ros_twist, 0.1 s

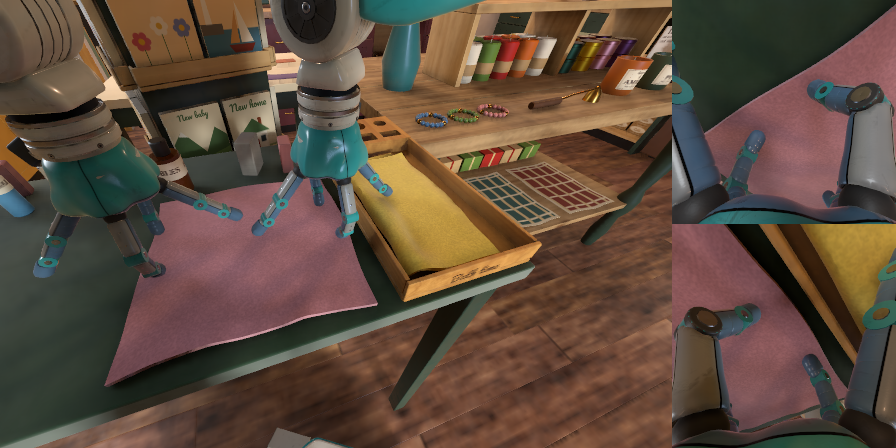R 408 86 23, -1 1 -100, -77 -64 0, 54, tips 0 -34 123, 92 0 112, 0 34 123, -94 0 110. L 304 271 24, 0 0 -100, 77 64 0, 55, tips 0 34 123, 96 0 109, 0 -34 123, -96 0 109. Base. Head 13 43. Camera 157 19 250, 71 16 -69, 23 -97 0

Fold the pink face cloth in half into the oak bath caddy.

right_twist: {linear: {x: 0.005, y: -0.001, z: -0.023}, angular: {x: 0.00, y: 0.00, z: 0.00}}
right_gripper: {position: 0.055}
right_thumb: {thumb_x: 0.000, thumb_y: 0.000, thumb_z: 0.000}
right_index: {index_x: 0.000, index_y: 0.000, index_z: 0.000}
right_middle: {middle_x: 0.000, middle_y: 0.000, middle_z: 0.000}
right_ring: {ring_x: 0.000, ring_y: 0.000, ring_z: 0.000}
left_twist: {linear: {x: 0.000, y: -0.006, z: -0.021}, angular: {x: 0.00, y: 0.00, z: 0.00}}
left_gripper: {position: 0.055}
left_thumb: {thumb_x: 0.000, thumb_y: 0.000, thumb_z: 0.000}
left_index: {index_x: 0.000, index_y: 0.000, index_z: 0.000}
left_middle: {middle_x: 0.000, middle_y: 0.000, middle_z: 0.000}
left_ring: {ring_x: 0.000, ring_y: 0.000, ring_z: 0.000}
cmd_vel: {linear: {x: 0.000, y: 0.000}, angular: {z: 0.00}}
head: {pan: 0.00, tilt: 0.00}
